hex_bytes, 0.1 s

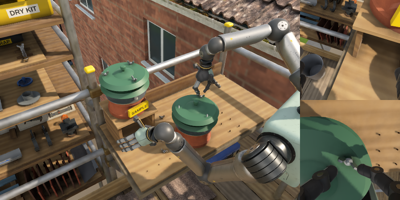R 256 786 1025, 0 100 -1, 86 1 50, 27, tips 0 -27 144, 23 100 132, 0 18 145, -23 100 132. L -104 812 735, -57 64 52, 67 0 74, 126, tips 0 76 145, 23 -74 146, 0 -74 147, -23 -74 146. Base. Camera 1052, -2 63 77, 100 4 0

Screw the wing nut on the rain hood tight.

7FC7EA804800800800CE28008258058008008008007F080A800800800800800800800800800000800800800800800800800800800800800800800800800
